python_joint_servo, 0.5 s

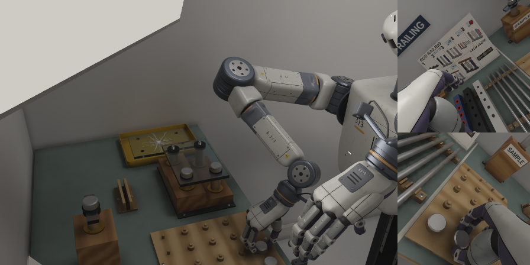R joints 104 9 -117 124 53 -79 123, 416 24 823, 0 0 -100, 100 2 0, 28, tips 15 26 124, 23 69 125, 6 69 125, -10 40 64, -21 39 58. L joints 106 68 -63 116 87 -101 46, 460 305 1135, 0 0 -100, -100 0 0, 96, tips 15 12 123, 21 -106 124, 4 -106 125, -13 -107 122, -28 -104 102. Torso joints 593. Base. Camera 798 692 1596, -26 -83 -50, -96 30 0
right.servo_j([1.822, 0.161, -2.041, 2.173, 0.931, -1.385, 2.150])
right.gripper.move(0.028)
right.move_thumb(0.015, 0.026, 0.124)
right.move_index(0.023, 0.069, 0.125)
right.move_middle(0.006, 0.069, 0.125)
right.move_ring(-0.010, 0.040, 0.064)
right.move_little(-0.021, 0.039, 0.058)
left.servo_j([1.859, 1.187, -1.091, 2.029, 1.517, -1.759, 0.806])
left.gripper.move(0.096)
left.move_thumb(0.015, 0.012, 0.123)
left.move_index(0.021, -0.106, 0.124)
left.move_middle(0.004, -0.106, 0.125)
left.move_ring(-0.013, -0.107, 0.122)
left.move_little(-0.028, -0.104, 0.102)
torso.move(0.593)
base.move(0.000, 0.000, 0.000)

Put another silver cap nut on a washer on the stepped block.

right.servo_j([1.914, 0.231, -1.961, 2.216, 1.031, -1.371, 2.042])
right.gripper.move(0.011)
right.move_thumb(0.016, 0.041, 0.120)
right.move_index(0.023, 0.060, 0.123)
right.move_middle(0.006, 0.060, 0.122)
right.move_ring(-0.010, 0.040, 0.059)
right.move_little(-0.021, 0.040, 0.054)
left.servo_j([1.860, 1.187, -1.091, 2.031, 1.517, -1.760, 0.807])
